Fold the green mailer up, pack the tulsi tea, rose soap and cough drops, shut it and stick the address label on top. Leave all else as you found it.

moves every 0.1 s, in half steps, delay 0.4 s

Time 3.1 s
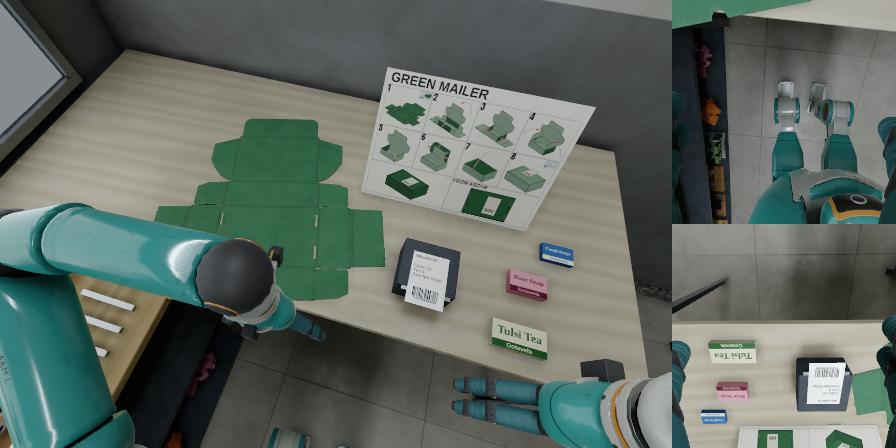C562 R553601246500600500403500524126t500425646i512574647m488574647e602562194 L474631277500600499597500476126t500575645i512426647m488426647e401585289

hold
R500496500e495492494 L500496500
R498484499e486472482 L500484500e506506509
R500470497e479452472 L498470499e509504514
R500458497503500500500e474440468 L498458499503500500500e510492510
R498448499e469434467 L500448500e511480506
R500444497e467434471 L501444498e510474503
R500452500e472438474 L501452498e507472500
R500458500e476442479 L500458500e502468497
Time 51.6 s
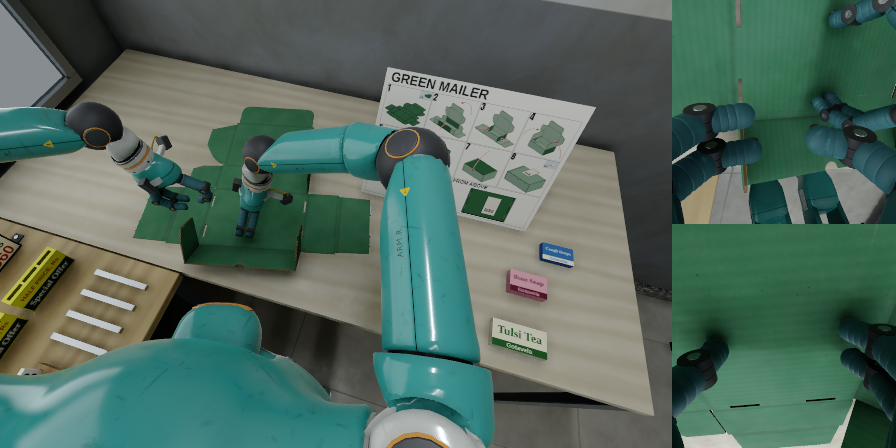C562 R445669347469595497494495400076t500453645i512545647m488548647e522579318 L420647345530595499595470496028t500522629i512475633m488479630e343570304

Rt500500501i500500501 L445556591500500513500
Rt500499501i500501502 L461568569501500508500
L480574540e536540519
Ri500502502 L491552518
Rt500498500
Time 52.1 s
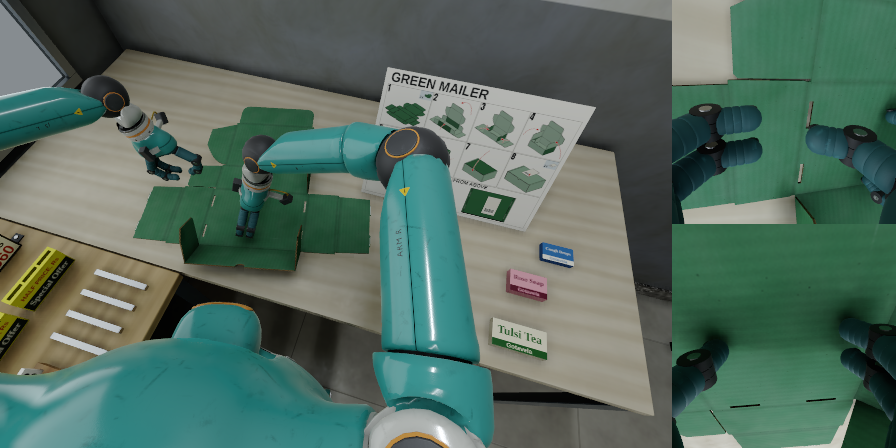C562 R445669347469595497494495400076t500453645i512545646m488548647e522579318 L405659371522598498597478496026t500522629i512479631m488479630e351579311

Rt500497500i500503501
Ri500504501
Rt500497500 L499502504
Rt500496500i500505501 L500502513500502500500
Ri500506501 L503506520500504500500
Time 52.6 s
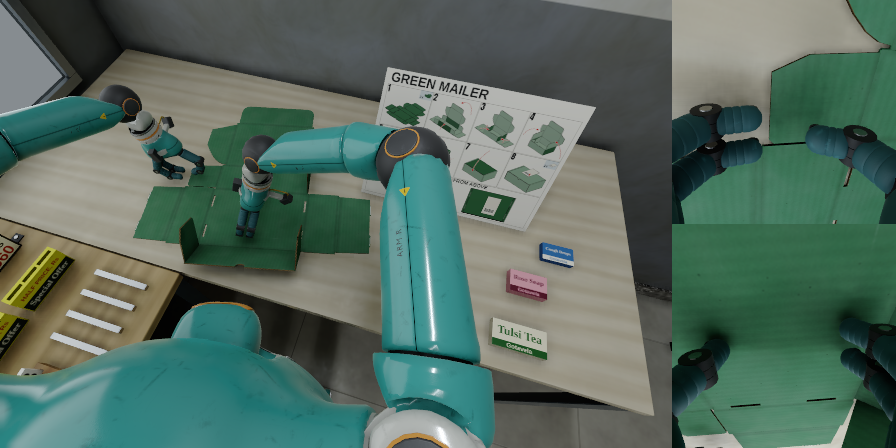C562 R445669347469595497494495400076t500453646i512545647m488548647e522579318 L400670378519598499598481495026t500522629i512479631m488479630e359587316

Rt500495500 L509520514501504498500
Ri500507501 L511532506500502497500
L513524502500500497500
Rt500494500i500508501 L514510501
Ri500509501 L514502501500500497500
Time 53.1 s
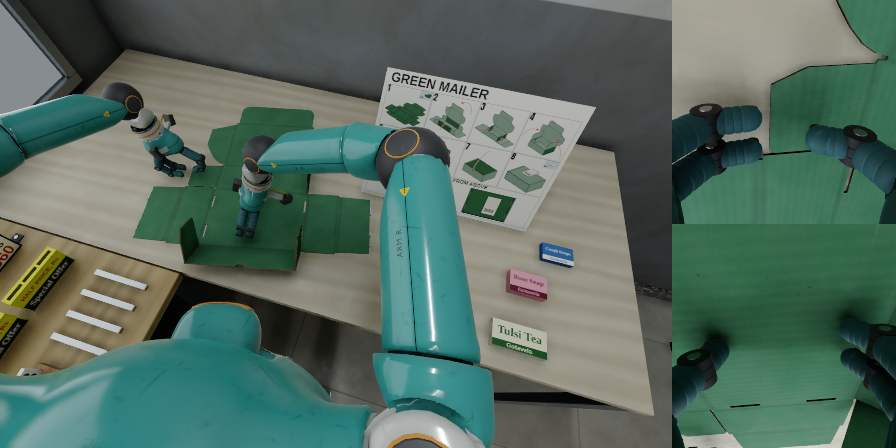C562 R445669347469595498494496400076t500453645i512545646m488548647e522579318 L401671380519598499598481493026t500522629i512479631m488479630e361588317

Rt500494500i500509501 L513498500499500494500
Rt500494500i500510501 L513494500500500493500
Rt500494500 L510488500500500490500i500503499m500503499
Rt500493500i500511501 L510480500499500482500i500505499m500505499
L510476500496502475500i500506498
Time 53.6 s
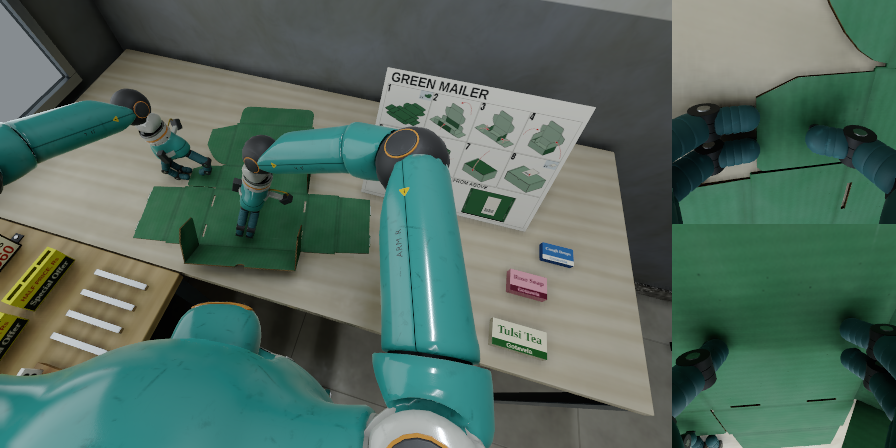C562 R445669347469595498495496400077t500452645i512545646m488548647e522579318 L403674381521598499597479493028t500522629i512477631m488477631e363590317

Ri500511501 L511474498497502470500m500507498
L511474498497500470500i500506498
Rt500496500i500510501 L516474499497500470500i500506498m500507498
L518474499497502470500
Rt500497500 L521476498499502472500i500505499
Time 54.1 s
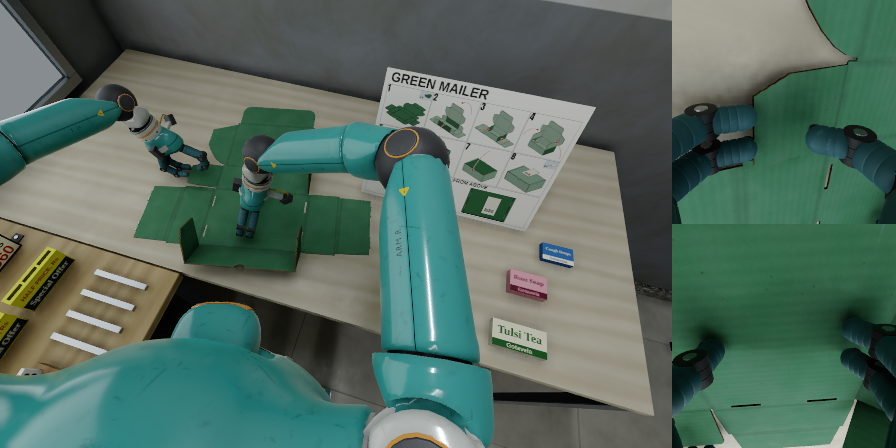C562 R445669347469595497495496400081t500450645i512547646m488548647e522579318 L404669381535593498593464494029t500522629i512476632m488476632e360591316

Ri500510501 L521478498499500474500m500504500
L524478498497500478500i500501500
L524480498497500480500i500499501m500500501
Rt500498501 L527482498499502484500i500498501m500499502
L528484499500500487500i500497502m500498502
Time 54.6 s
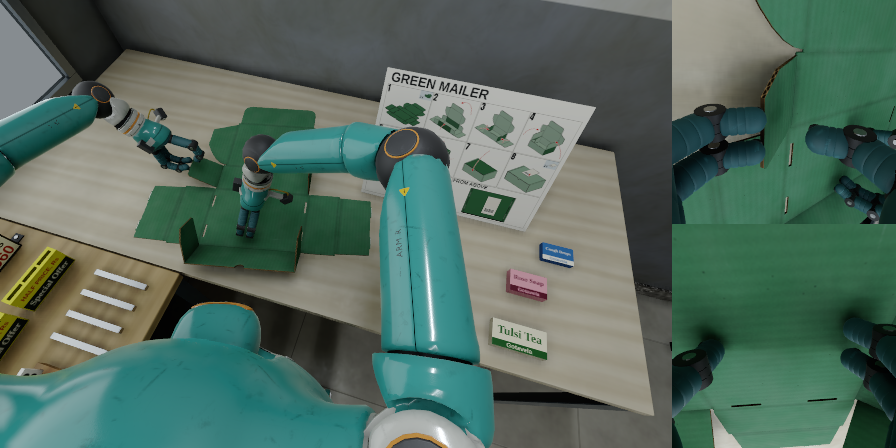C562 R445669347469595497495496400081t500450645i512548647m488548647e522579318 L407661380558582497581442494023t500522629i512482629m488482629e356594313

Rt500498500i500511500 L534488498m500497502
Rt500498500 L536494499i500497501m500497502
L538500499499500502500i500496501m500496502
Ri500510500 L542508497499500504500m500495502
Rt500498500 L550516497501500516500i500496502m500495503
